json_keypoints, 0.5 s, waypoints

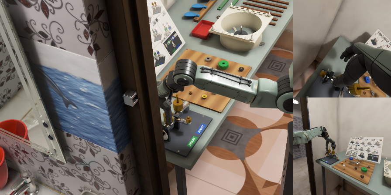R 116 561 104, 0 0 -100, 41 91 0, 79, tips 19 3 148, 31 101 150, 8 101 150, -13 48 79. Camera -1084 283 1347, 71 18 -68, 15 -98 -10
{"arm": {"points": [115.5, 561.1, 224.3, 95.4, 515.9, 104.3, 136.1, 606.0, 104.3], "thumb": [19.1, 2.6, 148.4], "index": [30.6, 100.6, 150.1], "middle": [7.7, 100.5, 149.5], "ring": [-13.3, 48.4, 79.3]}}

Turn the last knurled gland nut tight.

{"arm": {"points": [157.5, 551.2, 224.7, 139.2, 511.4, 104.7, 175.6, 591.4, 104.8], "thumb": [20.1, 14.1, 149.0], "index": [30.5, 100.3, 150.0], "middle": [7.6, 99.8, 149.5], "ring": [-13.3, 48.7, 78.8]}}
